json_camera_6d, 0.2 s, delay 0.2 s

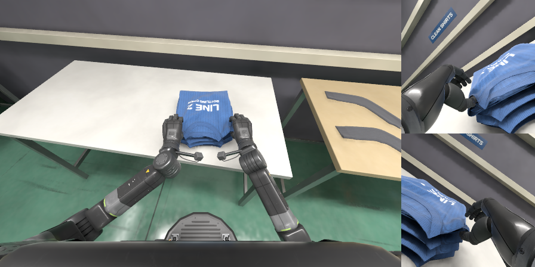R 144 -33 673, -8 -14 99, -3 -99 -14, 37, tips 15 20 124, 21 73 125, 4 73 125, -12 73 122, -28 75 109. L -89 -29 655, 3 -14 99, 2 99 14, 37, tips 15 -21 124, 21 -73 126, 4 -73 125, -13 -73 122, -28 -75 110. Base. Head 0 52. Camera 613, 0 -60 -80
{"right": {"position": [0.144, -0.033, 0.673], "rotation": [-0.997, 0.036, -0.071, -0.025, -0.989, -0.144], "gripper": 0.037, "thumb": [0.015, 0.020, 0.124], "index": [0.021, 0.073, 0.125], "middle": [0.004, 0.073, 0.125], "ring": [-0.012, 0.073, 0.122], "little": [-0.028, 0.075, 0.109]}, "left": {"position": [-0.089, -0.029, 0.655], "rotation": [0.999, -0.018, -0.032, 0.022, 0.990, 0.141], "gripper": 0.037, "thumb": [0.015, -0.021, 0.124], "index": [0.021, -0.073, 0.126], "middle": [0.004, -0.073, 0.125], "ring": [-0.013, -0.073, 0.122], "little": [-0.028, -0.075, 0.110]}, "base": [0.000, 0.000, 0.000], "head": [0.002, 0.906]}

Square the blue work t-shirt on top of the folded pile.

{"right": {"position": [0.144, -0.037, 0.673], "rotation": [-0.997, 0.035, -0.070, -0.025, -0.989, -0.144], "gripper": 0.037, "thumb": [0.015, 0.021, 0.124], "index": [0.021, 0.073, 0.125], "middle": [0.004, 0.073, 0.125], "ring": [-0.012, 0.073, 0.122], "little": [-0.027, 0.075, 0.109]}, "left": {"position": [-0.089, -0.032, 0.655], "rotation": [0.999, -0.017, -0.032, 0.022, 0.990, 0.141], "gripper": 0.037, "thumb": [0.015, -0.021, 0.124], "index": [0.021, -0.073, 0.126], "middle": [0.004, -0.073, 0.125], "ring": [-0.013, -0.073, 0.122], "little": [-0.028, -0.075, 0.110]}, "base": [0.000, 0.000, 0.000], "head": [0.002, 0.905]}
